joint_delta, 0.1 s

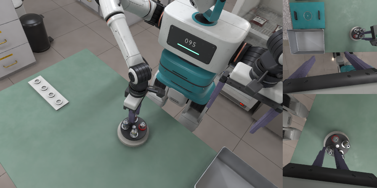R joints 124 11 -128 101 -58 59 148, 423 -47 82, 0 0 -100, 98 20 0, 36. L joints 138 51 -101 101 125 -110 53, 373 260 333, 0 0 -100, 0 -100 0, 128. Torso joints 378. Base. Camera 830 198 824, -55 -31 -78, -59 80 10

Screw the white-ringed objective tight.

R519507516496518526491500 B500500500
